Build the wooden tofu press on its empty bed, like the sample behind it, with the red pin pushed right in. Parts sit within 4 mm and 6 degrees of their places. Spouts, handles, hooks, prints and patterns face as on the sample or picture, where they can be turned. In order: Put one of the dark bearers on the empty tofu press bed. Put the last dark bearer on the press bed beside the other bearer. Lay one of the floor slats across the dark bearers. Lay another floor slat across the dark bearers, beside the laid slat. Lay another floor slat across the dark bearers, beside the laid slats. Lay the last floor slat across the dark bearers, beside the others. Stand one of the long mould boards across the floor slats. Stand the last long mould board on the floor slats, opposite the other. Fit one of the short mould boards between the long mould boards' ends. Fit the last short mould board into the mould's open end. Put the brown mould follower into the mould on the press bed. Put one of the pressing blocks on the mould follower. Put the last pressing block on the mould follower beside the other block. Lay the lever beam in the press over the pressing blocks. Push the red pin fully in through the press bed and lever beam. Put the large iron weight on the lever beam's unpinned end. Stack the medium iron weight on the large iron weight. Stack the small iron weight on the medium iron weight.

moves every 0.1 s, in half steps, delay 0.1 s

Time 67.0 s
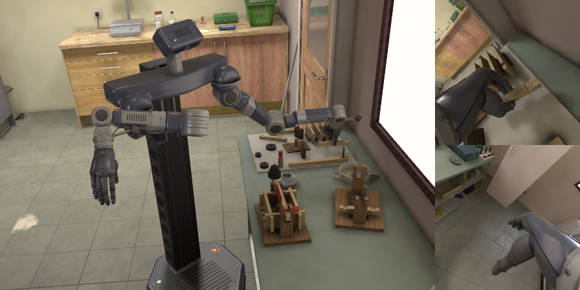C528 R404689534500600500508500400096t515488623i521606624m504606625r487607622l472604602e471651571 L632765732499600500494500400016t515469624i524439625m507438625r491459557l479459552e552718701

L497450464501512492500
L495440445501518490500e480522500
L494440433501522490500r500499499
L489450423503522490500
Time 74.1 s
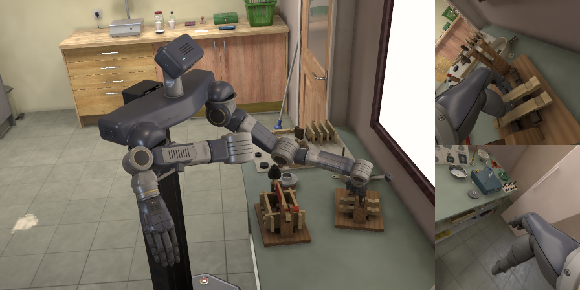C528 R454689466500600500542500409096t515488623i521606624m504606625r487607622l472604602e504651524 L627764604501600501478501403016t515469624i524439625m507438625r490458556l478458551e552711619

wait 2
L498498504
hold
Li498511496
L496498500
L496500500500500502500
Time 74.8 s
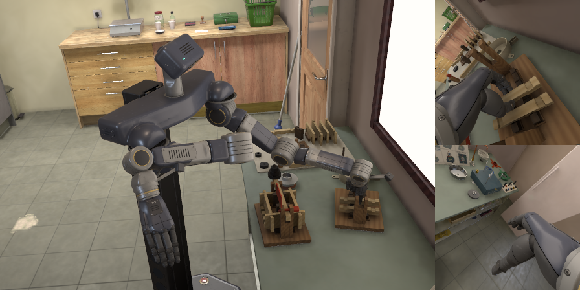C528 R454689466500600500542500409096t515488623i521606624m504606625r487607622l472604602e504651524 L627764605501600501478501403016t515469624i524439625m507438625r490458556l478458551e552711619

L496506500
L498508500
L498510500502500500500
L498510500
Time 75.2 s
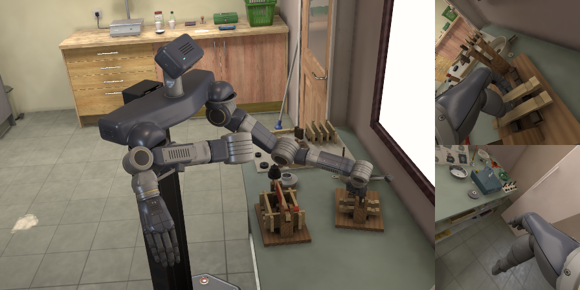C528 R454689466500600500542500409096t515488623i521606624m504606625r487607622l472604602e504651524 L627765604500600501477501403016t515469624i523439625m507438625r490458556l478458551e553711618

L498508500
L498506500
L496504502
L496504502
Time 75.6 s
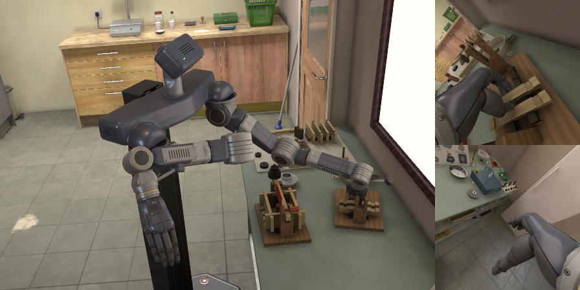C528 R454689466500600500542500409096t515488623i521606624m504606625r487607622l472604602e504651524 L627767604500600501478501403016t515469624i523439625m507438625r490458556l478458551e553710617

hold
hold
L498498502t502485495i499508497m499507497
Lt501495499i500503499m500503499
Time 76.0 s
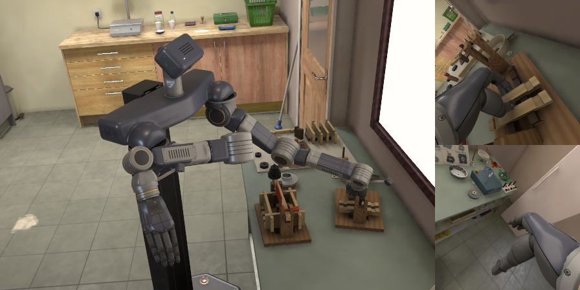C528 R454689466500600500542500409096t515488623i521606624m504606625r487607622l472604602e504651524 L627768604500600501478501403016t515469624i523439625m507438625r490458556l478458551e552711617

L498498504t500501500i500499500m500499500
L497498506t500502500i500498500m500498500
Lt500503500i500497500m500497500
L498498504
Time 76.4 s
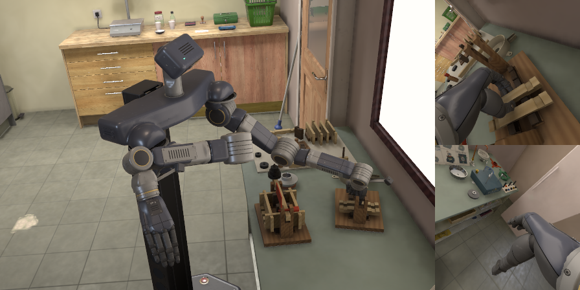C528 R454689466500600500542500409096t515488623i521606624m504606625r487607622l472604602e504651524 L627768605500600501477501403020t515471624i524437625m507437625r490458556l478458551e552711618

L498490504
L498476504e507490507
L500446504e511486513
L501416510i500499500m500499500r500500501l500500501
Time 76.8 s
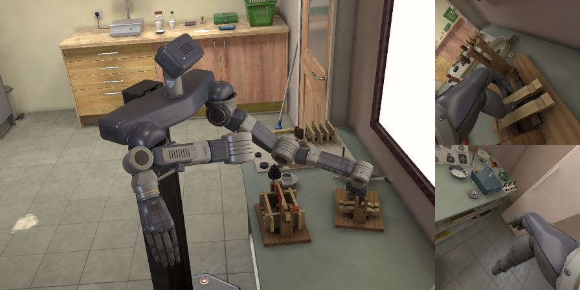C528 R454689466500600500542500409096t515488623i521606624m504606625r487607622l472604602e504651524 L627764605500600501477501403023t515473624i524435625m507435625r490458556l478458551e553710619

L506402523r500500503
L511400535r500501503l501502505
L518408550r500502507l500501503
L524420564
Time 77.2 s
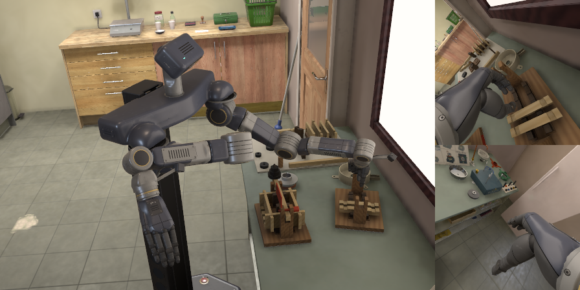C528 R454689466500600500542500409096t515488623i521606624m504606625r487607622l472604602e504651524 L629743611500600501477501403024t515473624i524434625m507434625r490458559l479460554e556707624

L529434579498502498500r500500504l501502503
L532448587496506496500r500500502l501501504
L534462593497510494500r500500502l501501503
L534470595499512492500l500500502
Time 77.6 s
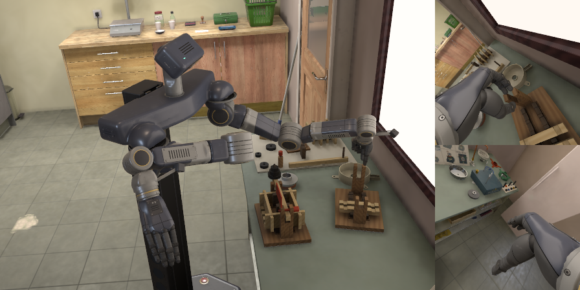C528 R454689466500600500542500409096t515488623i521606624m504606625r487607622l472604602e504651524 L637730629502600499474500403024t515473624i524434625m507434625r490460565l479461558e560702633

L527480599499512492500
L519488602497510492500e490504563
L507496605497510492500
L493502606499510492500
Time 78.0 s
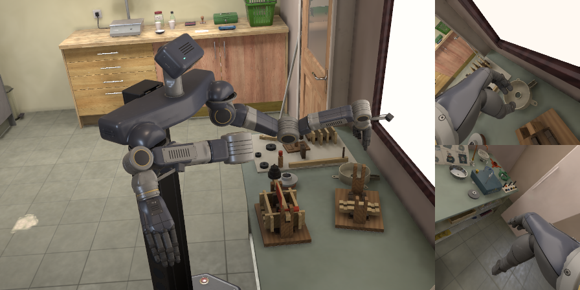C528 R454689466500600500542500409096t515488623i521606624m504606625r487607622l472604602e504651524 L643726651508600497466500406024t515473624i524434625m507434625r490460566l479461559e559701646

L475508602499510492500
L461514599499510492500
L450518592499508494500
L440522585499508494500e438548547
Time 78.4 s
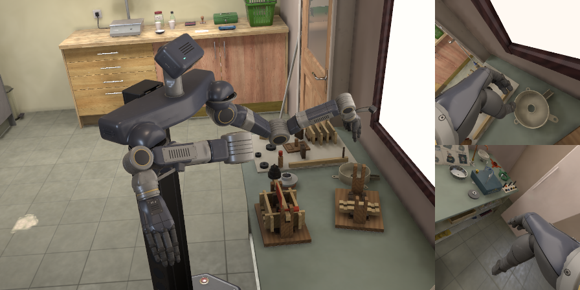C528 R454689466500600500542500409096t515488623i521606624m504606625r487607622l472604602e504651524 L638729674513599495459500409024t515473624i524434625m507434625r490460566l479461559e550710660

L433528578500506496500e432548540
L427530574500506496500
L424532567500506498500
L420532565500504498500
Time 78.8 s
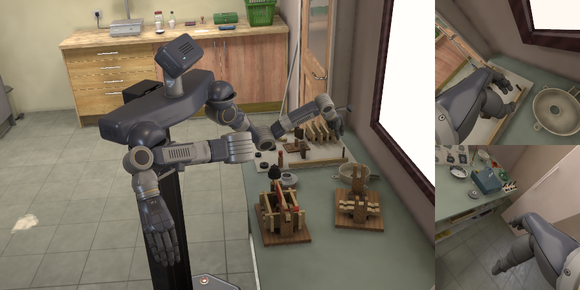C528 R454689466500600500542500409096t515488623i521606624m504606625r487607622l472604602e504651524 L624735692516599493454501411024t515473624i524434625m507434625r490460566l479461559e535721669

L420534563
L418534561500502500500e434534502
L418534561
L420532563502502502500
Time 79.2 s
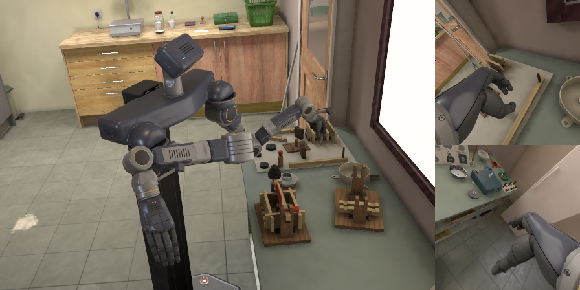C528 R454689466500600500542500409096t515488623i521606624m504606625r487607622l472604602e504651524 L606743706516598493452502412024t515473624i524434625m507434625r490460566l479461559e520730670

L422532565502500504500
L424532567
L426530570502498504500e480514480
L427528574501498506500e498512474
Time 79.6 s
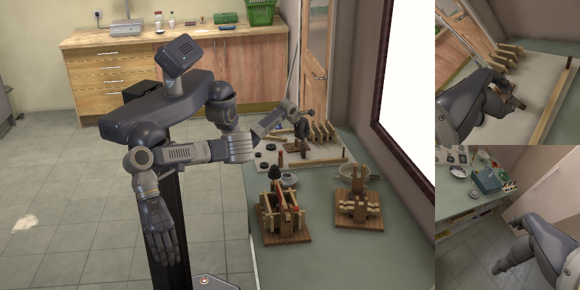C528 R454689466500600500542500409096t515488623i521606624m504606625r487607622l472604602e504651524 L589751721514599494452501412024t515473624i524434625m507434625r490460566l479461559e509735668

L431528574501496506500e505506484
L433528576501496506500e506500497
L438526583503496506500e507494511
L444522589503494506500e514486521
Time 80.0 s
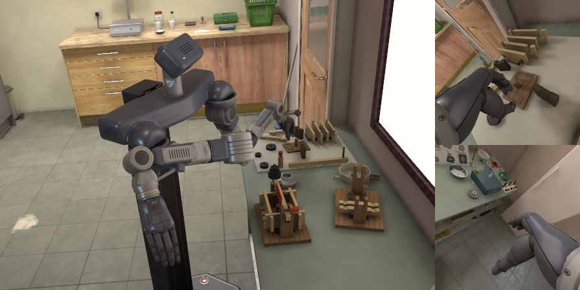C528 R454689466500600500542500409096t515488623i521606624m504606625r487607622l472604602e504651524 L575757739510599495454500411024t515473624i524434625m507434625r490460566l479461559e509737664

L448518592503494508500e519478532
L454516592505494509500e523472536
L458516593505494509500e518468542
L460516585503494508500e512466547
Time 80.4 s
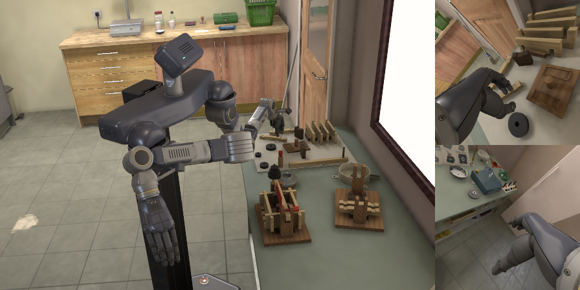C528 R454689466500600500542500409096t515488623i521606624m504606625r487607622l472604602e504651524 L564762760504600498458499409024t515473624i524434625m507434625r490460566l479461559e513732671

L468522563503494506500e511476531
L481526536e513486513
L493518513
L498504504502498500500
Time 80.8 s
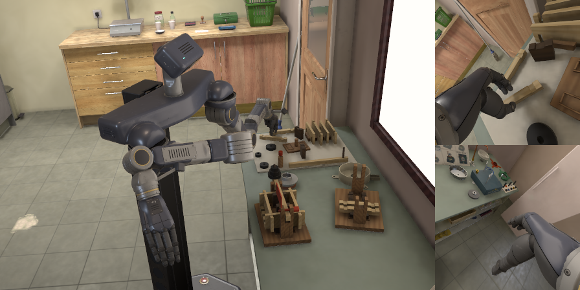C528 R454689466500600500542500409096t515488623i521606624m504606625r487607622l472604602e504651524 L559767772500600499461499408024t515473624i524434625m507434625r490460566l479461559e516726678

hold
hold
L498506498t500504500i500495500m499495500
L500516498502500498500
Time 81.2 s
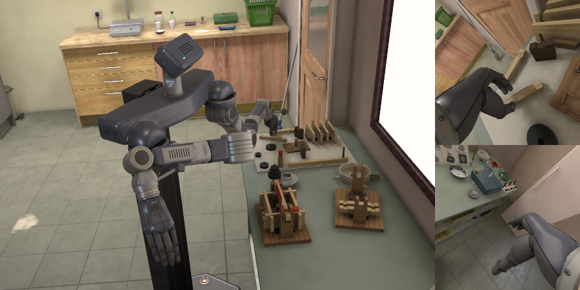C528 R454689466500600500542500409096t515488623i521606624m504606625r487607622l472604602e504651524 L559768772500600500462500408024t515473624i524434625m507434625r490460566l479461559e516726678

L500520500
L498520500i500499500m500499500
L496516500
L498512500
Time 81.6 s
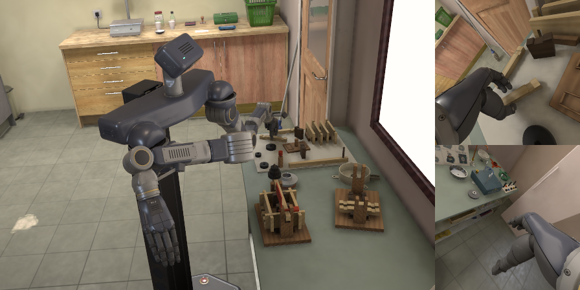C528 R454689466500600500542500409096t515488623i521606624m504606625r487607622l472604602e504651524 L559773772500600500462500408033t515477624i524429625m506429625r490460566l479461559e516727678

L498506500
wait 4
L498498498
hold
hold
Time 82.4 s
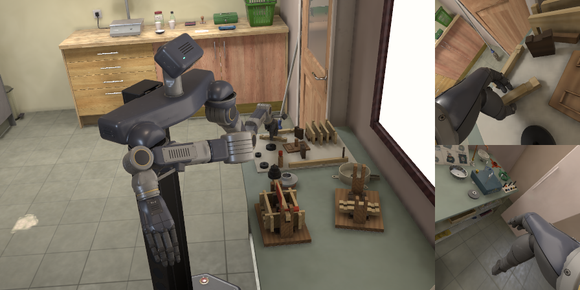C528 R454689466500600500542500409096t515488623i521606624m504606625r487607622l472604602e504651524 L559774772500600500462501408033t515477624i524429625m506429625r490460566l479461559e516727677

hold
Lt500496500i500505500m500505500
hold
Lt500496500i500505500m500505500
Lt500497500i500505500m500505500
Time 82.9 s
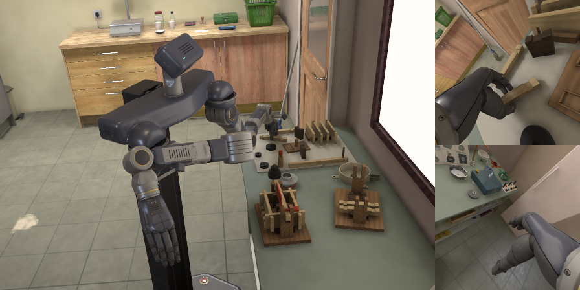C528 R454689466500600500542500409096t515488623i521606624m504606625r487607622l472604602e504651524 L559774772500600500462500408025t515474624i524433625m506433625r490460566l479461559e516727677

Lt500497500i500505500m500505500
Li500505500m500505500
Lt500497501i500506500m500506500
Lt500496499i499502499m500502499
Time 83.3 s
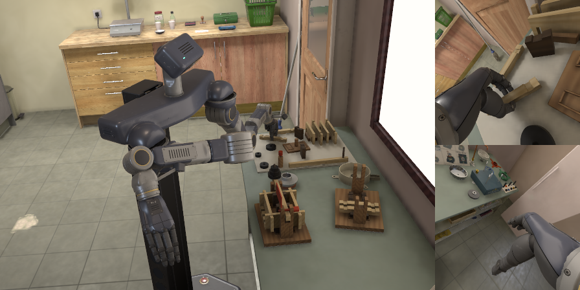C528 R454689466500600500542500409096t515488623i521606624m504606625r487607622l472604602e504651524 L559774772500600500462500408019t515472624i524438626m506438626r490460566l479461559e516727677

Lt501487496i499505498m500505497r500500498l500499498
Lt502479493i498507497m500507496r500500497l501500497
L498494500t502479493i498509497m500509496l501500497
L498484500t502479493i498511496m499511495r500500497l501500498
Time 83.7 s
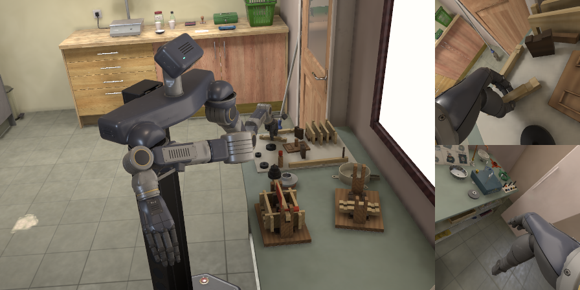C528 R454689466500600500542500409096t515488623i521606624m504606625r487607622l472604602e504651524 L559774772500600500462500408016t515470624i524439625m507439625r490460564l479461557e516727677

L498468500r500500497l500500498
L498452498l500500498
L498456498m500510496r500500497l500500498
L496478500
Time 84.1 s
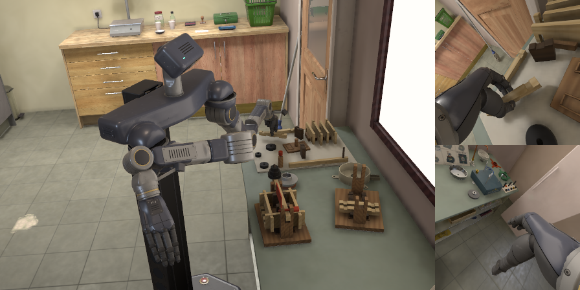C528 R454689466500600500542500409096t515488623i521606624m504606625r487607622l472604602e504651524 L559766772501600501462501408016t515470624i523439625m506439625r490460561l479461555e516727678

Lr500499497l500499498
hold
hold
Lr499499498l500499499
L500492496
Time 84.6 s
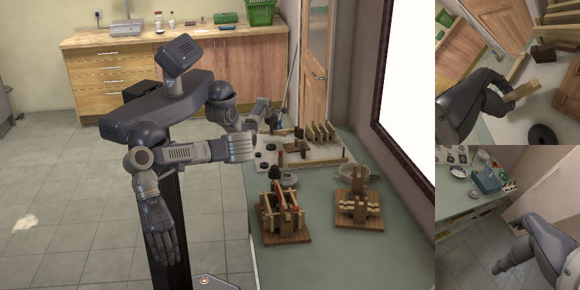C528 R454689466500600500542500409096t515488623i521606624m504606625r487607622l472604602e504651524 L559765772500600500462500408016t515470624i523439625m507439625r490459558l479460552e516726678

L510468483
L519444466502500502500
L533436445504494504500i499510497r500498499l500499499
L544438430506490505500
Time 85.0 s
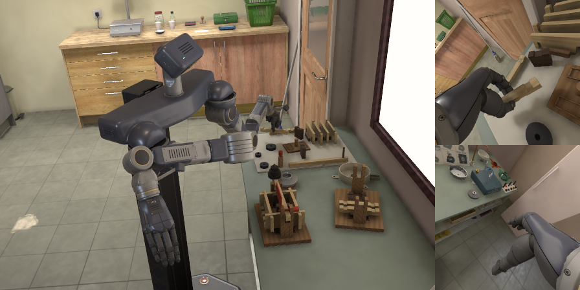C528 R454689466500600500542500409096t515488623i521606624m504606625r487607622l472604602e504651524 L561759768500600501462501408016t515470624i523439625m507439625r490458556l478459552e517727676

L549444420510488505500
L552448416510486505500
L554452416508488505500
L556456417508488505500
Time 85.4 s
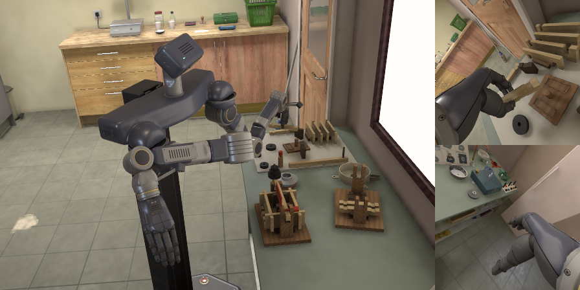C528 R454689466500600500542500409096t515488623i521606624m504606625r487607622l472604602e504651524 L572746751496600508470506405016t515470624i524439625m507439625r490457555l478458551e521731668

L556460415508488505500
L558462415508490505500
L558462415508490503500e531488485
L560464415506490503500
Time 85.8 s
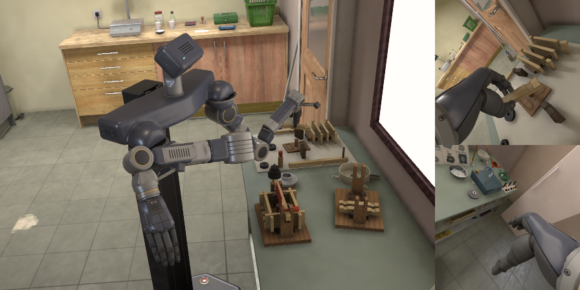C528 R454689466500600500542500409096t515488623i521606624m504606625r487607622l472604602e504651524 L585738732492599514478511403016t515470624i524439625m507439625r490457555l478458551e528730661

L560466417506492503500
L560468415504494502500
L560470415504494500500
L562470417504494500500
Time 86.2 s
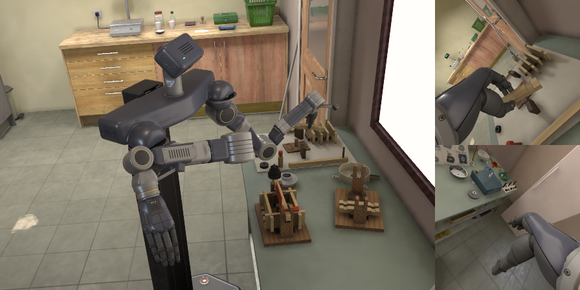C528 R454689466500600500542500409096t515488623i521606624m504606625r487607622l472604602e504651524 L598730713489598518484516402016t515470624i524439625m507439625r490457555l478458551e536726657

L562470417502494500500
L560472415
L558476413
L556478411498498498500
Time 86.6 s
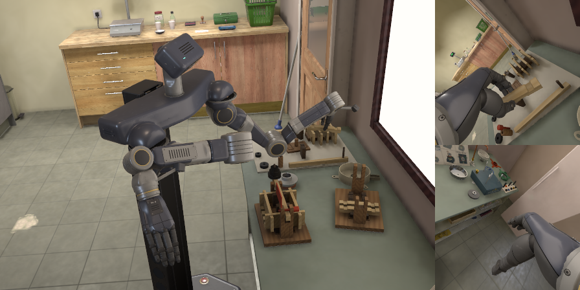C528 R454689466500600500542500409096t515488623i521606624m504606625r487607622l472604602e504651524 L612724694489597519488518402016t515470624i524439625m507439625r490457555l478458551e547718650

L552480408
L546484408496500498500
L541490403496502498500
L535496401494504495500
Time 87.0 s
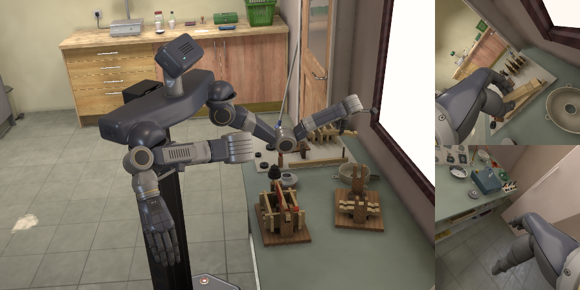C528 R454689466500600500542500409096t515488623i521606624m504606625r487607622l472604602e504651524 L624720674489598518489517402016t515470624i524439625m507439625r490457555l478458551e556709640

L527504398494504495500
L519510397494504495500
L509518396492506495500
L501526398490506495500
